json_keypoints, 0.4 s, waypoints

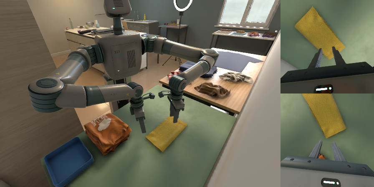R 496 -93 101, 12 10 -99, 92 -39 7, 44. L 532 110 101, -1 5 -100, -94 34 3, 44. Base. Camera 936 -346 699, -72 40 -57, 51 86 -4
{"right": {"points": [481.8, -104.5, 220.1, 466.4, -80.2, 99.3, 525.0, -105.0, 103.7]}, "left": {"points": [533.9, 104.0, 220.9, 502.1, 121.1, 102.1, 562.1, 99.6, 100.1]}, "base": [0.0, 0.0, 0.000]}

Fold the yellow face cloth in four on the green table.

{"right": {"points": [499.6, -101.3, 213.1, 486.7, -60.4, 96.6, 526.9, -109.7, 92.3]}, "left": {"points": [598.5, -0.1, 212.7, 567.6, 35.8, 97.8, 609.8, -12.6, 89.6]}, "base": [0.0, -0.1, 0.000]}
